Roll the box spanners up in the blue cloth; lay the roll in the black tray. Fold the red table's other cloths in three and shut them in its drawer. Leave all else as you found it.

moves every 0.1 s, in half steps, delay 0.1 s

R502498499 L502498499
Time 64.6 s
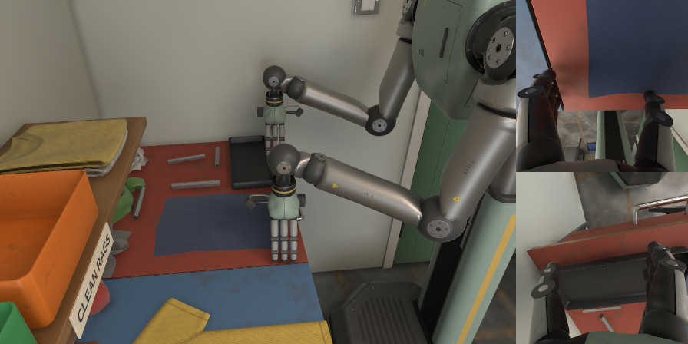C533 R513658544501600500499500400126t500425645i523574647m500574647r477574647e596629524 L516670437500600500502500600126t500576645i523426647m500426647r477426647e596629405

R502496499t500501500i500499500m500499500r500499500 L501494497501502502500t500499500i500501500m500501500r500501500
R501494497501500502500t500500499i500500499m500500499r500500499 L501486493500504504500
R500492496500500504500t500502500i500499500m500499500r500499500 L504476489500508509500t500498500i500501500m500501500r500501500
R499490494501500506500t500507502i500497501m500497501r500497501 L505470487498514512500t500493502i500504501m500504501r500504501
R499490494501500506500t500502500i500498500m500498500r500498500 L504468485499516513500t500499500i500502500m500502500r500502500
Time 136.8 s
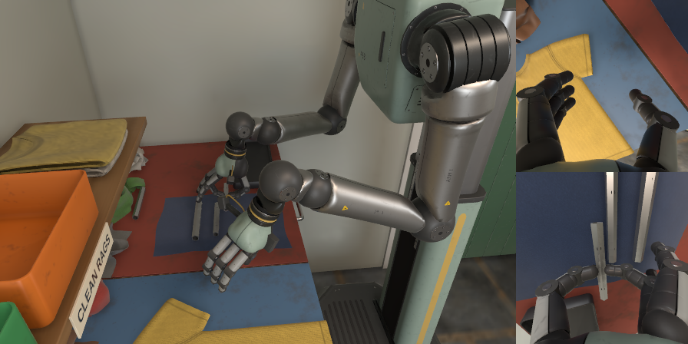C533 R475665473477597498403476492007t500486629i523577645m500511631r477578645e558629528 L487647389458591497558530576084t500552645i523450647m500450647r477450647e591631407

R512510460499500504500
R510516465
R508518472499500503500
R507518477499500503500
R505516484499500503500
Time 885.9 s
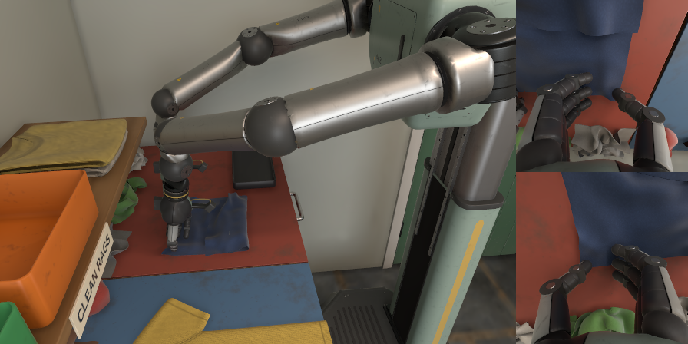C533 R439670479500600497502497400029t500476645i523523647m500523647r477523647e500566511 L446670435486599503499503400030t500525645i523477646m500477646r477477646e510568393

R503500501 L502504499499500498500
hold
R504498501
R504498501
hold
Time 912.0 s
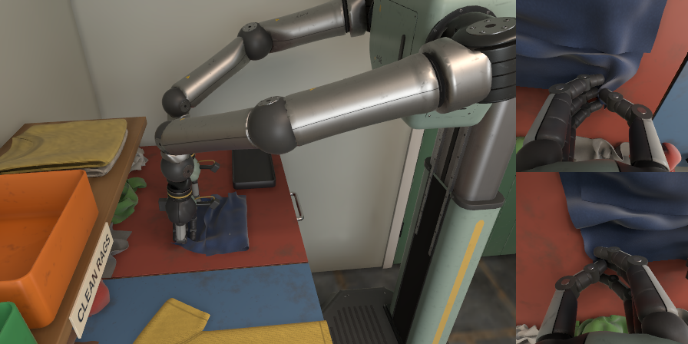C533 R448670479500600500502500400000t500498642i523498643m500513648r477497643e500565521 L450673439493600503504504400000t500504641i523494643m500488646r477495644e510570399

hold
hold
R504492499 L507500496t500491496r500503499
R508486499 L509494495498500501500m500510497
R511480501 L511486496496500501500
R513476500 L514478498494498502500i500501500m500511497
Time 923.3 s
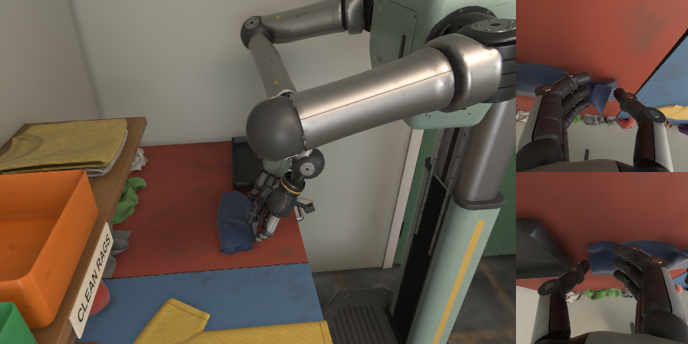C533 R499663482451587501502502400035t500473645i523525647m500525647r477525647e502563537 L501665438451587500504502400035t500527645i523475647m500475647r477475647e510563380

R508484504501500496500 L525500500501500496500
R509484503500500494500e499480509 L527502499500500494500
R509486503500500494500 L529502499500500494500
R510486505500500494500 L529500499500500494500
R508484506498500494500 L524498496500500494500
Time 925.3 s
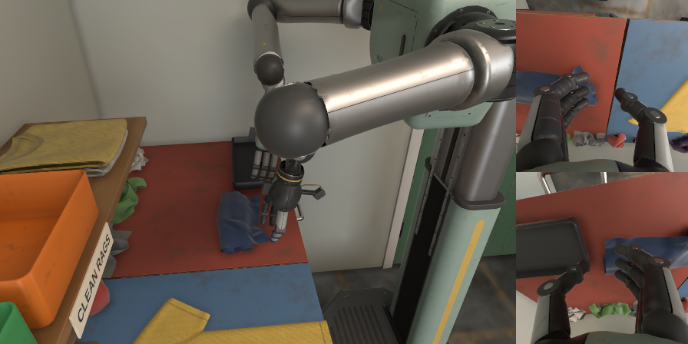C533 R501651490479598500502501400038t500471645i523527647m500527647r477527647e507549556 L510654427478598500504501400039t500529645i523473647m500473647r477472647e514551363

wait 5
L502500499
hold
hold
hold
R500500500500496500500t500498500i500502500m500502500r500502500 L500500500500504500500t500502500i500498500m500498500r500499500
R497500499502492499500t500499500i500501500m500501500r500501500 L496500501499508498500t500501500i500499500m500499500
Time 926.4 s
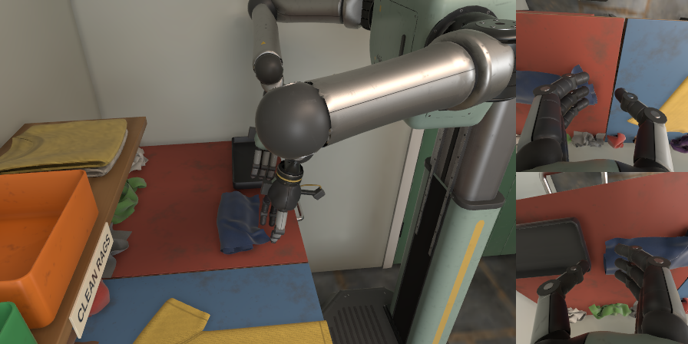C533 R501651490479598500502500400038t500471645i523527647m500527647r477527647e507549556 L510654427479598500504500400039t500529645i523473647m500473647r477472647e514551363

R496502499502486499500t500496500i500504500m500504500r500504500 L494500500499514498500t500504500i500497500m500497500r500497500
R495502497502480499500t500499500i500501500m500501500r500501500 L492502501499518498500t500501500i500499500m500499500r500499500
R495502497501478497500t500496500i500504500m500504500r500504500 L492502501497522499500t500504500i500496500m500496500r500496500
R493502498503476497500t500499500i500501500m500501500r500501500 L492502501497522497500t500501500i500499500m500499500r500499500
R491502499504476499500t500496500i500504500m500504500r500504500e499494496 L490502501497522497500t500504500i500496500m500496500r500496500
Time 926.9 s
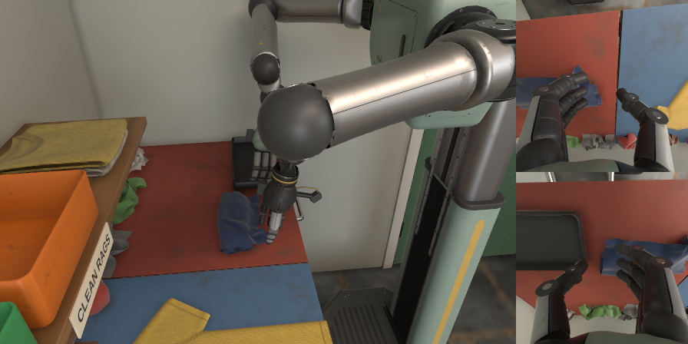C533 R499652490481598498519502402045t500468645i523531647m500531647r477531647e508549557 L508655427481598502487499401045t500532645i523469647m500469647r477469647e515551361

R492502496502476499500t500499500i500501500m500501500r500501500e499492498 L490502501497524499500t500501500i500499500m500499500r500499500
R492502496501476497500t500496500i500504500m500504500r500504500 L490500501497524499500t500504500i500496500m500496500r500496500
R491504499503476497500t500499500i500501500m500501500r500501500 L490500501497522497500t500501500i500499500m500499500r500499500
R491504497501476497500t500496500i500504500m500504500r500504500 L490502501499522496500t500504500i500496500m500496500r500496500
R491502497501476497500t500499500i500501500m500501500r500501500 L492502501499522496500t500501500i500499500m500499500r500499500
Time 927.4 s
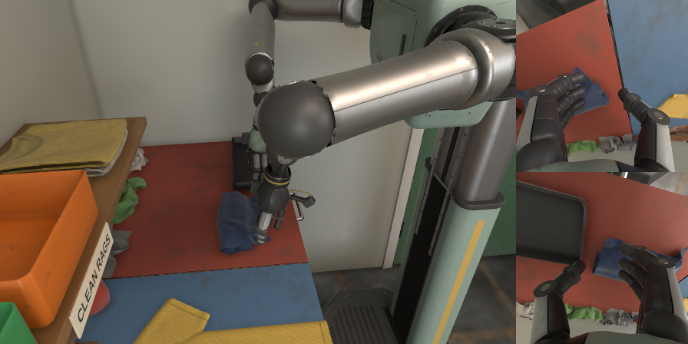C533 R496653490484599497539504408050t500465645i523534647m500534647r477533647e508548557 L505655427484599503468497405050t500535645i523467647m500467647r477467647e515550361

R491502499504476499500t500495500i500504500m500504500r500504500 L492502501497522499500t500504500i500496500m500496500r500496500
R492502496504476499500t500498500i500501500m500501500r500501500 L490502501497524499500t500501500i500499500m500499500r500499500
R492502496501476497500t500495500i500504500m500504500r500504500 L490502501497522497500t500505500i500496500m500496500r500496500e496492506
R493502498501476497500t500499500i500501500m500501500r500501500 L490502501497522497500t500502500i500499500m500499500r500499500e495490510
R493504498502476499500t500496500i500504500m500504500r500504500 L490500501497524499500t500505500i500496500m500496500r500496500
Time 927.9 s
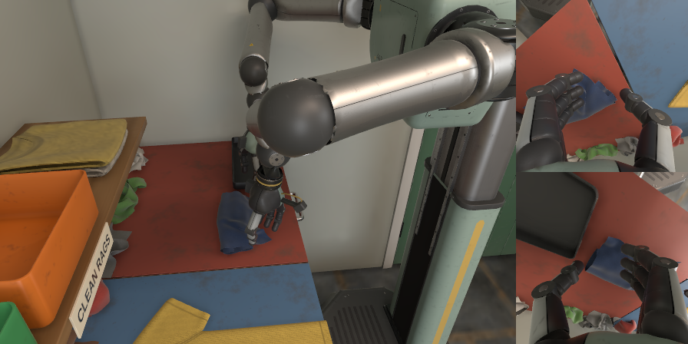C533 R493654489487599496561504421058t500462645i523537647m500537647r477537647e507547557 L501656428487599504447497415057t500538645i523463647m500463647r477463647e515548362

R491504499504476499500t500499500i500501500m500501500r500501500 L489500499497522499500t500501500i500499500m500499500r500499500
R493502498503476497500t500495500i500504500m500504500r500505500 L492502501499522496500t500504500i500496500m500496500r500496500
R492502496501476497500t500498500i500501500m500501500r500501500 L490502501499522496500t500502500i500499500m500499500r500499500
R491502497502476499500t500495500i500504500m500504500r500504500 L490502501497522499500t500505500i500495500m500495500r500495500
R491504499504476499500t500498500i500501500m500501500r500501500 L490502501497524499500t500502500i500499500m500499500r500499500
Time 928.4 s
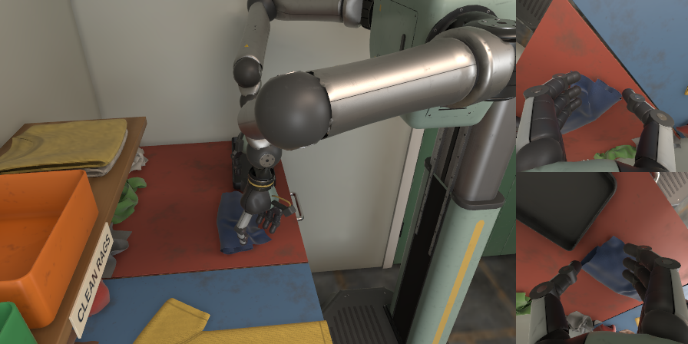C533 R491655488490599495576505435064t500458645i523540647m500540647r477540647e507547555 L498657428490599505431497427063t500541645i523460647m500460647r477460647e514547362

R491502499503476497500t500495500i500505500m500505500r500505500e492492484 L490502501497524497500t500504500i500496500m500496500r500496500
R492502496501476497500t500499500i500502500m500502500r500502500 L490502501497522497500t500502500i500498500m500499500r500498500
R491502497502476499500t500496500i500505500m500505500r500505500 L490500501497522499500t500505500i500495500m500495500r500495500
R493504498503476497500t500498500i500502500m500502500r500502500 L490500501497522499500t500502500i500498500m500498500r500498500
R492502496503476497500t500495500i500505500m500505500r500505500 L490502501497522497500t500505500i500496500m500495500r500496500
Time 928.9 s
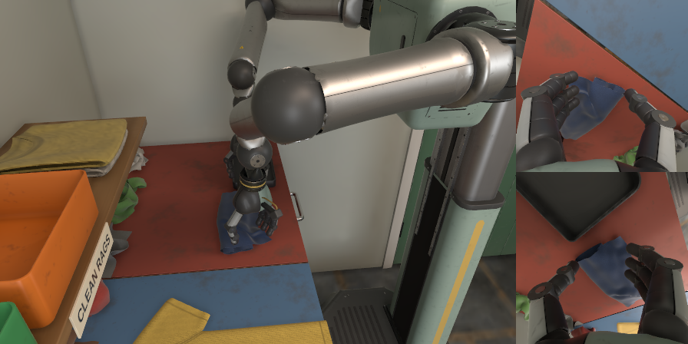C533 R488657488493600496589504454071t500455645i523544647m500544647r477544647e505546553 L495658429493600504417497444071t500545645i523456647m500457647r477456647e513546365

R492502496502476499500t500498500i500502500m500502500r500501500 L490502501497524497500t500502500i500498500m500498500r500498500
R491502497502476499500t500495500i500505500m500505500r500504500 L490502501497524499500t500505500i500495500m500495500r500495500e492488515
R491504499503476497500t500498500i500502500m500502500r500502500 L492502501499522498500t500502500i500498500m500498500r500498500e492490515
R493502498503476497500t500495500i500505500m500505500r500505500 L490500501499522496500t500505500i500495500m500495500r500495500e494496515
R492502496502476499500t500498500i500501500m500501500r500502500 L490500501497522497500t500502500i500499500m500499500r500499500
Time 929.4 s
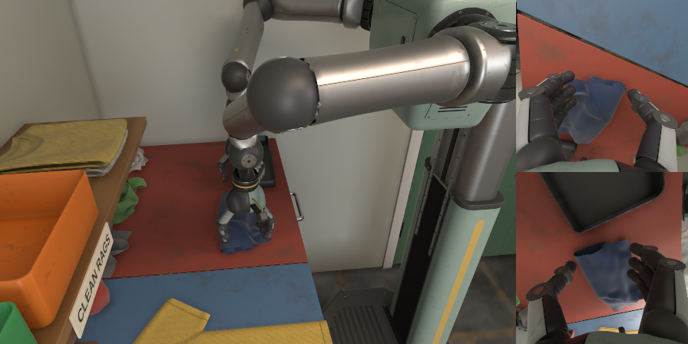C533 R485658487497600497597503476081t500450645i523549647m500549647r477548647e504545549 L492659429496600503407498463080t500550645i523452647m500452647r477452647e512544369

R492504496502476499500t500495500i500504500m500504500r500504500 L492502501497522499500t500505500i500496500m500496500r500496500
R493502498504476499500t500498500i500501500m500501500r500501500 L490502501497522499500t500501500i500499500m500499500r500499500
R493502498503478497500t500495500i500504500m500504500r500504500 L490500501497522499500t500504500i500496500m500496500r500496500
R493502498501480497500t500498499i500501499m500501499r500501499 L492500501497520499500t500501500i500499500m500499500r500499500
R495502497502484499500t500495499i500504499m500504499r500505499 L494500500497516499500t500505500i500496500m500496500r500496500
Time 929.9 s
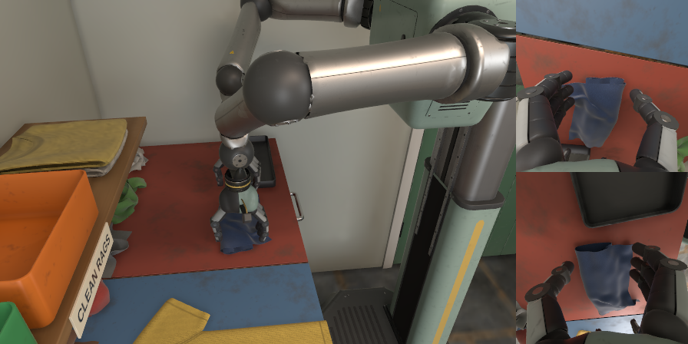C533 R483659487499600499600501498088t500446645i523552647m500552647r477552647e502544545 L489660430499600501401499484087t500553646i523448647m500448647r477448647e510544373

R497500497502488499500t500493500i500507500m500507500r500507500 L496500501499510498500t500507500i500493500m500493500r500493500
Rt500490500i500510500m500510500r500510500 Lt500510500i500490500m500490500r500490500
Rt500490500i500511500m500511500r500511500 L502500499500502500500t500512499i500489499m500489499r500489499
Rt500488500i500511500m500511500r500511500 Lt500511499i500491499m500491499r500491499
Rt500490500i500511500m500511500r500509500 L502498499t500508499
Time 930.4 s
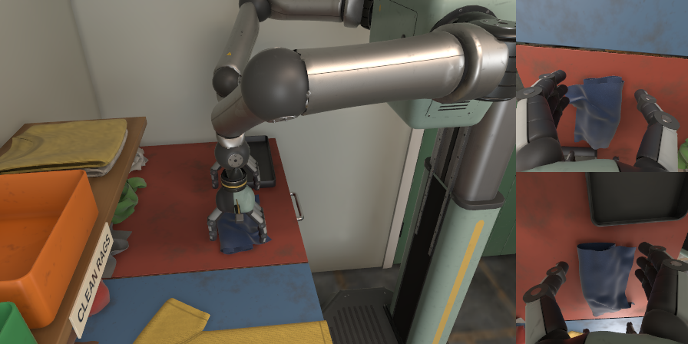C533 R482660486500600500600500507108t500437645i523562647m500562647r477563647e502544543 L487660430501600500400501493107t500562646i523438647m500438647r477438647e510543374

Ri500507500m500507500r500507500 Lm500497500
Rt500495500 Lt500502500
Li500499500r500499500
hold
Rt500501500i500499500m500499500r500499500 Lt500499500
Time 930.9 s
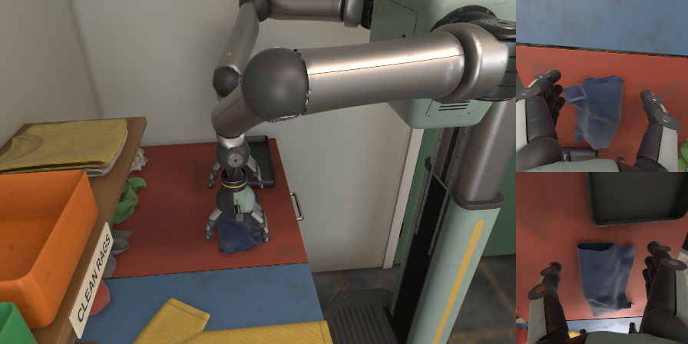C533 R482660486500600500600500507126t500425645i523573647m500573647r477574647e502544543 L487660430500600500400501493120t500570645i523432646m500432646r477432646e510543374

R502502499t500501500 L501502502
R502506499t500501500i500498500m500498500 L499506503500498500500i500501500m500501500r500501500
R500510500t500501500i500499500m500499500 L497510505500496500500
R499512498500502500500t500506502i500497501m500497501r500497501 L496512508t500499500i500502500r500502500
R501514497t500503500i500498500m500498500r500497500 L496514508501496502500m500501500
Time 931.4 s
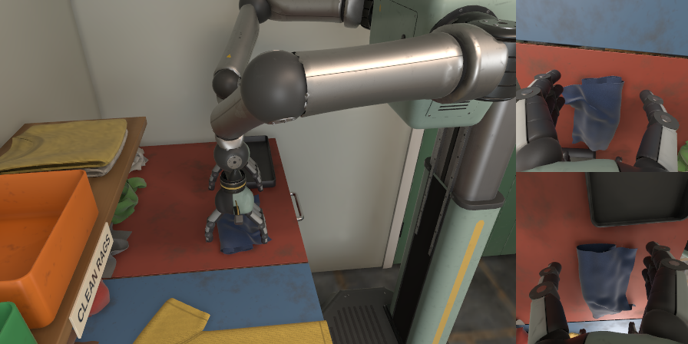C533 R481661486500600500600500507126t500427645i523571647m500571647r477572647e501545543 L487662430501600500400501491118t500569645i523433646m500433646r477433646e509544375

R501514497498502501500t500501500i500499500m500499500r500499500 L496516508t500499500i500501500m500501500r500501500
R501514496t500506502i500497501m500497501r500498501 L496516508498496501500t500498501i500502501m500502501r500502501
R501514497501502502500t500500499i500499499m500499499r500499499 L496516506498496501500t500494502i500504501m500504501r500504501
R501516497t500503499i500496499m500496499r500496499 L497516505t500499500i500501500m500501500r500501500
R501516497500502500500i500497499m500497499 L499518503501498502500t500497500i500502500m500502500r500502500
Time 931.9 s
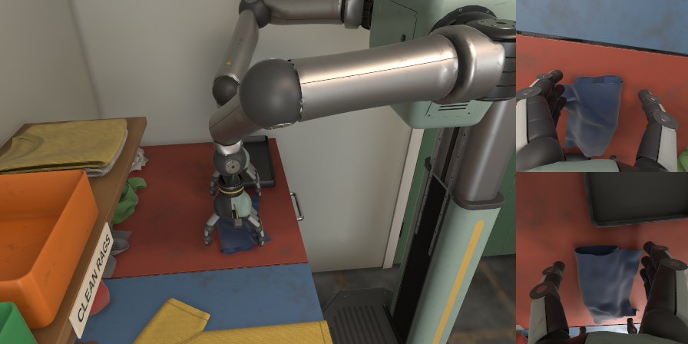C533 R481666485500600500600500505118t500432646i523568647m500568647r477568647e501548542 L485667432500600500401500488112t500566646i523436647m500436647r477436647e509548379

R502516499t500500499i500499500m500499500r500501500e496510489 L499516503t500502499i500498500m500499500r500498500
R502514499t500506501i500497501m500497501r500497501e496508489 L501514502m500499500
R500510500t500499500i500499500m500499500r500498500e497510491 L502512499r500499500
R502508499t500502500i500498500m500498500r500498500e501508496 L502508499e499502509
Rt500507502i500496501m500496501r500497501e501506496 L502506499
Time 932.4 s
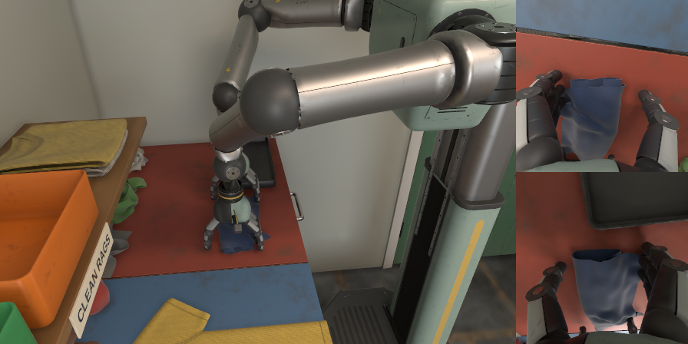C533 R481670485500600500600500504112t500434646i523564647m500564647r477565647e501550540 L484671433499600500401499487114t500567645i523435647m500435647r477435647e509552380

R502500499t500499500i500501500m500501500r500501500
hold
Rt500496498r500501499
hold
Rt500499499
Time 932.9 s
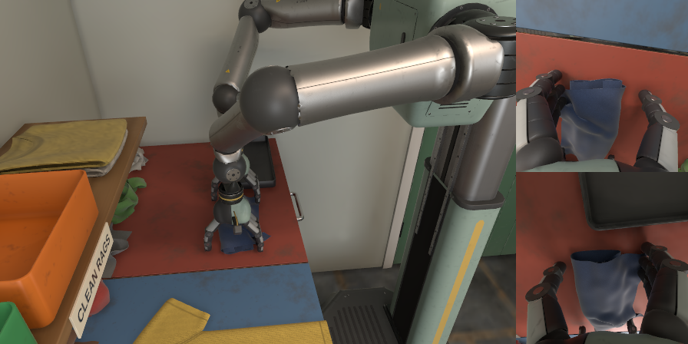C533 R481671485500600500600500505113t500434645i523564647m500564647r477565647e501551540 L484672433499600500401499487114t500567645i523434647m500435647r477435647e508551381

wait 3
R502500499 L502500499
R502502499 L502502499
L502504499
Rt500503500i500498500m500498500r500498500 L502504499t500497500i500502500m500502500r500503500
R502500499t500507501r500497500 L504506499t500496500i500501500m500501500r500501500
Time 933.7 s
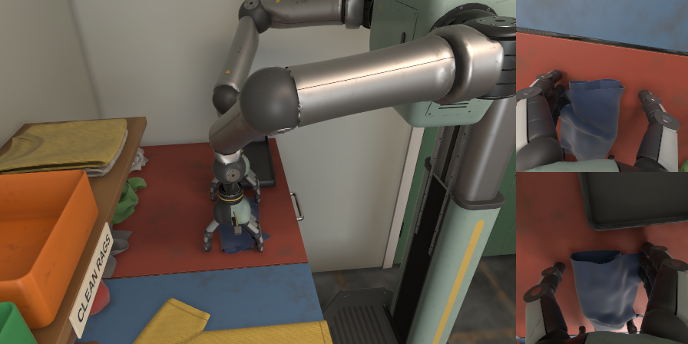C533 R481671485500600500600500504113t500433645i523564647m500564647r477564647e501551540 L484672433500600500401500487113t500566645i523435647m500436647r477435647e509552381

Rt500502500i500500499m500500499r500499500 L504504499500500500500t500489502i500504501m500504501r500505502
R502502499t500503501i500499500m500499500r500498501 Lt500499500i500501500m500501500r500503501
Rt500509502i500495501m500495501r500494501 Lt500497501i500502500m500502500r500504501
Rt500501500i500499500m500499500r500498500 Lt500491501i500505501m500506501r500508501
R500500500t500498499r500500499 Lt500481502i500510502m500510502r500513502
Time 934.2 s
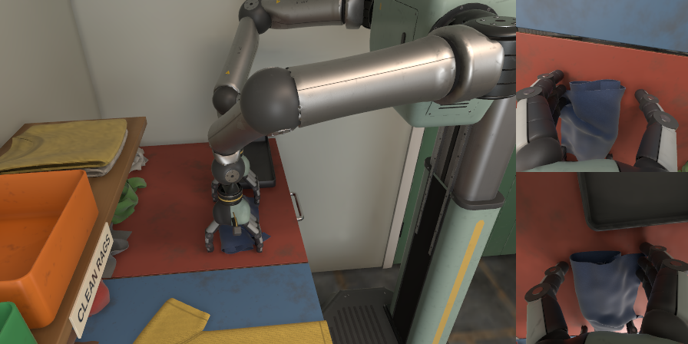C533 R481672485500600500600500505104t500440646i523561647m500562647r477561647e501552540 L484672433501600500401501487106t500561646i523437647m500438647r477436647e509552381

Rr500503499 L502504499t500486501i500508501m500508501r500511502
Rt500498499r500501500 Lt500485500i500509501m500509501r500511501
R502502499t500505501i500497501m500497501r500496501 L502506499t500487499i500508500m500508500r500510501
Rt500502500i500499500m500499500r500498500 L502504499t500491499
Rt500504500i500498500m500498500r500498500 Lt500497499i500504500r500506500
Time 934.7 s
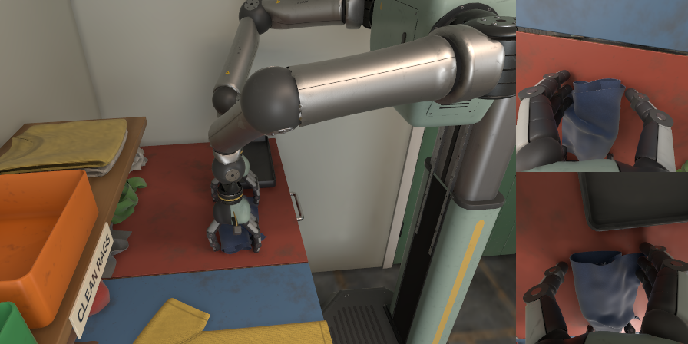C533 R481672485500600500600500504105t500439645i523561647m500562647r477561647e501552539 L484672433500600500401500487079t500544647i523446648m500447648r477445648e509552381

Rt500512501i500494501m500494501r500494501 L501504497t500503499i500502499m500502499
Rt500521501i500489501m500488501r500489501 Lt500510499i500499499m500499499r500502499
Rt500524501i500487502m500487502r500487502 L501502497
Rt500520500i500489501m500488501r500489501 Lt500509499i500498499m500497499
R504502501t500516498i500491500m500491500r500492500 L502504499t500507499i500498499r500499500
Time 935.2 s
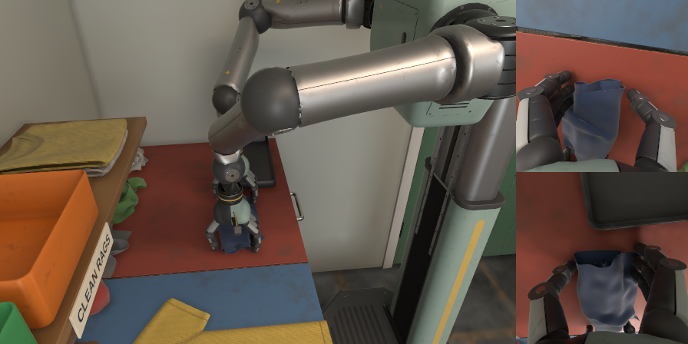C533 R481671485500600500600500505080t500455646i523552648m500553648r477551648e501552539 L484672433500600500401500487083t500549646i523448647m500449647r477447646e509552381

Ri500492500m500492500r500493500 Lt500506499m500497499
Rt500505498i500494499r500495499 Lm500498500
Rt500499499m500496499r500496499 Li500499500
R500500500t500503499i500490499m500489499r500490499
Rt500501500m500490499r500492499 Lr500500501
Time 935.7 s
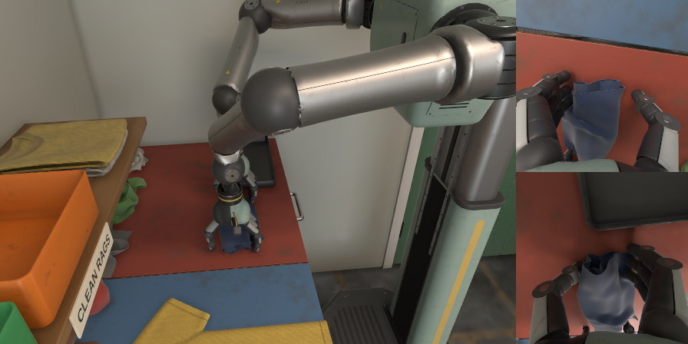C533 R481671485501600500600499504062t500465644i523544647m500545647r477543647e501552539 L484672433500600500401500487092t500555645i523446646m500446646r477446646e509552381

Rt500499500i500495500m500494500r500495500 Lt500498500i500501500m500501500r500502501
Rt500492501i500504500m500504500r500504500 Lt500494500i500503500m500503500r500504500
Rt500484501i500511500m500512500r500512500 Lt500498500i500502500m500502500r500502500
Rt500482500i500513500m500513500r500514500 Lt500497500i500502500m500502500r500502500
Ri500512500m500512500r500510500 Lt500491501i500505501m500505501r500506501
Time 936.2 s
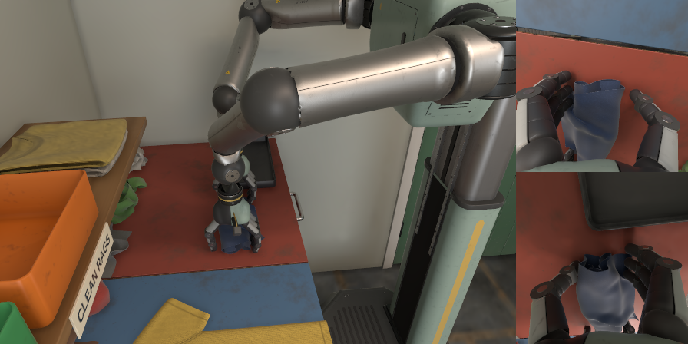C533 R481671485500600500600500504069t500458645i523544647m500544647r477544647e501552540 L484672433500600500401501487088t500552645i523448646m500447646r477446646e509552381

Rm500509500 L502504499t500485500i500509501m500509501r500510501
Ri500502500 Lt500487500i500508500m500508500r500509501
R502500499m500503500 Lt500507500i500498500m500499500r500501501
R500502500t500502500i500497500m500496500r500498500 L501504497t500510500i500499500m500499500r500501501
Ri500496500 Lt500505500i500501500m500501500r500504500
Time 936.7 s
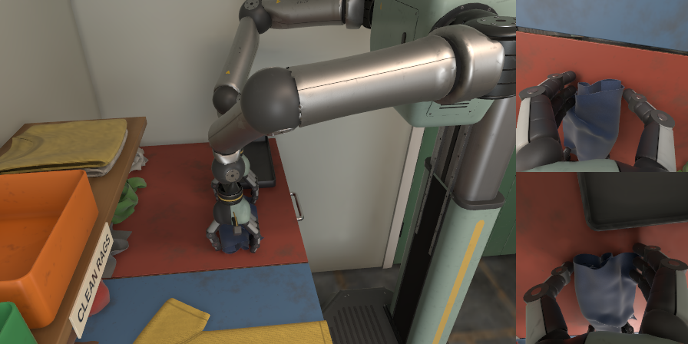C533 R481671485500600500600500504089t500448645i523552647m500555647r477551647e501552540 L484672433501600501401501487075t500545646i523453647m500452647r477450646e509552381

Rm500495500 Lt500503499i500500499m500501500r500502500
Ri500499500m500499500r500499500
R502502499t500510500i500496500m500495500r500495500 L501502497i500498500
Rt500518499i500492500m500491500r500490500 Lr500502501
Rt500523498i500488500m500488500r500487500 L501504497i500501500r500501500
Rt500519498i500488500m500489500r500488500 Lt500494500i500505500m500503500r500504500
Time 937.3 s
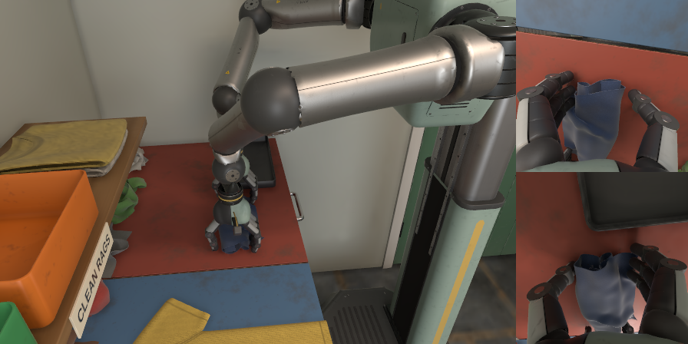C533 R481672485501600500600499504070t500459644i523547647m500547646r477545646e501552539 L484672433500600501401500487081t500550645i523451646m500451647r477450646e509552381

Rt500516497i500486499m500487499r500487499 Lt500486500i500509500m500507500r500508501
Rt500508499i500488499m500489500r500489499 Lt500478498i500512500m500511500r500513500
R500500500t500503500m500491500r500491500 Lt500480498i500510500m500512500r500513500
R500500500t500500501i500494500m500494500r500493500 Lt500507500i500496500m500499500r500503500
R500502500t500499501 Lt500515501i500492500m500494500r500498501
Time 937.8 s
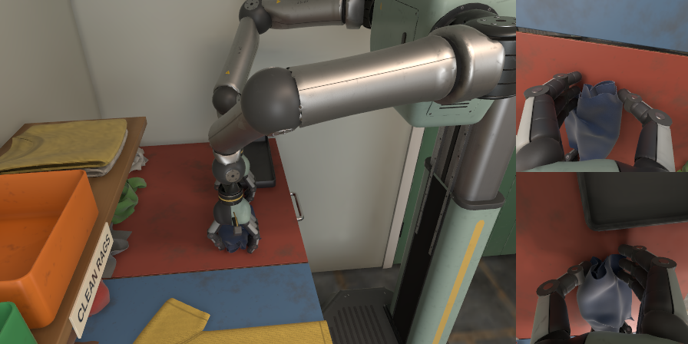C533 R481672485500600500600500505039t500476643i523531646m500532646r477530646e501552540 L485672433501600501401501487054t500531644i523463646m500460647r477457646e509552381

Rt500498501 Lt500518501m500493500
Rt500498501r500497500 Lt500509500m500493500r500497501
Lt500503500m500497500
Rt500498501m500499501 Lm500500499
Ri500500501 L504504499m500502500
R500500500t500497501i500502501m500501501r500500501 Lt500497500i500502500m500503500r500501500
Rt500491501i500507501m500506501r500506501 Lm500502500r500502500
